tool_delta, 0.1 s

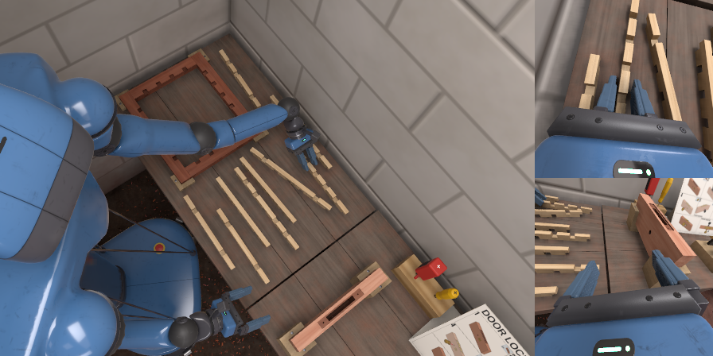R 83 1337 100, 87 36 34, 47 -39 -79, 94. L 273 1454 586, 42 71 -57, -81 0 -59, 28. Base. Camera 1482, 8 94 34, 100 -9 0

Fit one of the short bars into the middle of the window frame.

L502500498 B500500500
